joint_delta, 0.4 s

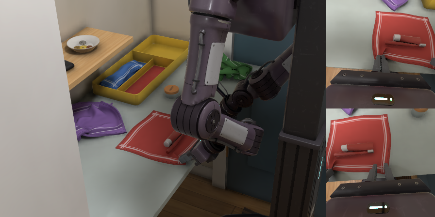R joints -38 8 -43 90 41 -15 9, 220 -58 27, 61 0 -79, 0 -100 -1, 21. L joints 0 28 -102 81 70 -35 48, 219 110 17, 71 0 -70, 0 -100 0, 2. Torso joints 887. Base. Camera -323 1167 995, 42 -72 -55, -88 -48 -3

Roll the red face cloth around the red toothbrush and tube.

R504508494519505462495519 L501501501500495499503502 B500500500
